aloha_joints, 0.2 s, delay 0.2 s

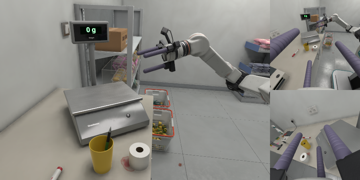R joints 139 112 71 131 70 52 -26, 553 -423 299, 94 27 -22, 33 -86 38, 73. L joints 151 81 51 117 8 -58 142, 493 170 379, 17 -98 -14, -97 -19 15, 116. Torso joints 678. Camera 627 225 471, -6 -90 -42, -100 5 4
[2.638, 1.406, 0.894, 2.049, 0.148, -1.012, 2.481, 1.00, 2.431, 1.946, 1.231, 2.295, 1.221, 0.906, -0.453, 0.63, 0.678]

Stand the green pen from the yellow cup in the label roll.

[2.641, 1.408, 0.894, 2.051, 0.146, -1.012, 2.484, 1.00, 2.363, 1.707, 1.193, 2.330, 0.998, 1.024, -0.380, 0.45, 0.678]
